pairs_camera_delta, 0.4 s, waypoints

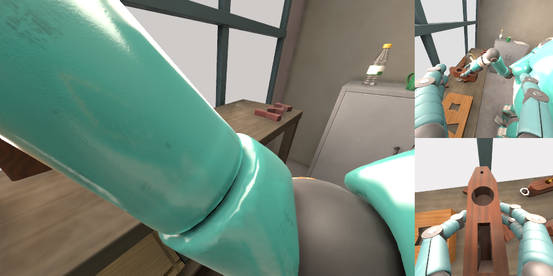R -247 -29 216, -47 35 81, 77 -30 57, 49, tips 0 -34 145, 12 33 146, -12 33 146. L -332 -95 -152, 61 -16 77, 79 24 -57, 126, tips 0 75 145, 12 -74 147, -12 -74 147. Base. Head -22 28. Camera 223, 0 -88 -47

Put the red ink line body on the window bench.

R: position x=+0 y=-1 z=-1 rotation rx=+0.1 ry=+0.0 rz=+0.0 grip=-15 thumb thumb_x=+0 thumb_y=+27 thumb_z=-9 index index_x=+0 index_y=-22 index_z=-6 middle middle_x=+0 middle_y=-23 middle_z=-6 | L: position x=+0 y=+0 z=-1 rotation rx=+0.2 ry=+0.0 rz=+0.1 | base forward=-40 left=+66 turn_left=-0.9
